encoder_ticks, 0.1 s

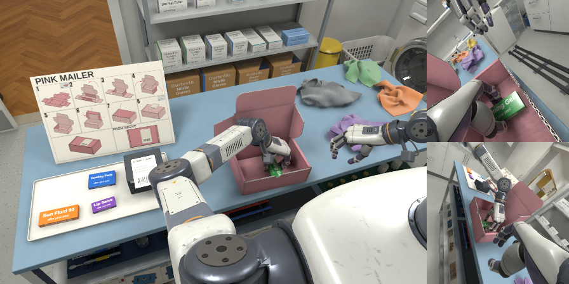R joints 23 75 -44 120 85 -35 -22, 446 -246 141, 10 14 -99, 60 78 17, 33, tips 15 22 124, 24 69 125, 6 70 125, -10 40 66, -21 39 59. L joints 56 10 -79 64 84 -50 -45, 540 -86 17, 0 -1 -100, -4 100 -1, 35, tips 15 -15 124, 24 -65 125, 6 -65 125, -10 -43 56, -22 -42 51. Torso joints 823. Base. Camera -34 267 833, 66 -15 -74, -21 -98 1
2313,2906,1550,3409,3011,1649,1796,33,15,22,124,24,69,125,6,70,125,-10,40,66,-21,39,59,2690,2158,1150,2775,3008,1474,1531,35,15,-15,124,24,-65,125,6,-65,125,-10,-43,56,-22,-42,51,823,0,0,2048

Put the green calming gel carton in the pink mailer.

2314,2905,1550,3407,3012,1648,1795,25,15,26,124,24,64,125,6,65,125,-10,40,65,-21,39,59,2688,2157,1149,2771,3007,1474,1530,37,15,-13,124,24,-67,125,6,-67,125,-10,-44,55,-22,-42,51,822,0,0,2048
